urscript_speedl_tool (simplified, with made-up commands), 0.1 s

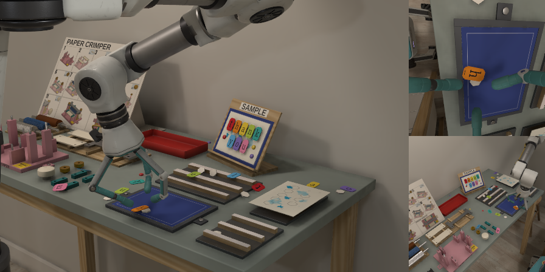R -119 494 1089, 28 95 11, 89 -30 34, 46, tips 0 -30 167, 26 15 167, -25 14 167. Base. Camera 510, 0 29 96, 100 0 0

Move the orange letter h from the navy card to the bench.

speedl(in_tool([0.007, -0.013, 0.032, 0.00, 0.00, 0.00]), a=5)
rq_move(187)
set_thumb([0.000, 0.000, 0.000])
set_index([0.000, 0.000, 0.000])
set_middle([0.000, 0.000, 0.000])
set_base([0.000, 0.000, 0.00])
